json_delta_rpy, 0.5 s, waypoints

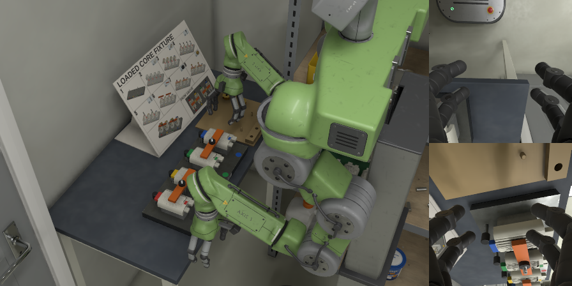R 477 -308 98, 5 27 -96, -98 19 0, 77, tips 19 -49 147, 18 44 147, -18 41 147, -18 -41 147. L 276 197 103, -1 0 -100, 0 100 0, 80, tips 19 48 146, 18 -48 146, -18 -48 146, -18 48 147. Base. Camera -150 957 1355, 33 -63 -70, -89 -45 -2

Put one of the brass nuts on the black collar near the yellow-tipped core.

{"right": {"position": {"x": 11.1, "y": -133.8, "z": -33.3}, "rotation": {"roll": -11.6, "pitch": 2.2, "yaw": 7.7}, "grip": 0.31, "thumb": {"thumb_x": 0.0, "thumb_y": 19.8, "thumb_z": 0.0}, "index": {"index_x": 0.0, "index_y": -20.8, "index_z": 0.1}, "middle": {"middle_x": 0.0, "middle_y": -15.6, "middle_z": 0.1}, "ring": {"ring_x": 0.0, "ring_y": 15.5, "ring_z": 0.1}}, "left": {"position": {"x": -0.1, "y": 0.1, "z": -0.1}, "grip": 0.64, "thumb": {"thumb_x": 0.0, "thumb_y": 0.2, "thumb_z": 0.0}, "index": {"index_x": 0.0, "index_y": -0.9, "index_z": 0.0}, "middle": {"middle_x": 0.0, "middle_y": -0.9, "middle_z": 0.0}, "ring": {"ring_x": 0.0, "ring_y": 0.3, "ring_z": 0.0}}, "base": {"forward": 0.2, "left": 0.0, "turn_left": 0.0}}
